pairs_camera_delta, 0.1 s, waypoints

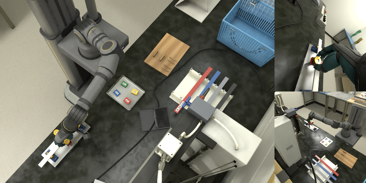R -307 215 1169, 3 36 93, -87 47 -16, 20, tips 11 23 104, 20 56 105, 5 54 104. Base. Camera 1222, 0 -37 -93

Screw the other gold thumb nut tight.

position x=+0 y=+0 z=-1 rotation rx=-0.6 ry=+6.4 rz=+19.7 grip=-15 thumb thumb_x=+1 thumb_y=+1 thumb_z=+0 middle middle_x=+0 middle_y=-1 middle_z=+0 | base forward=+1 left=+1 turn_left=+0.0
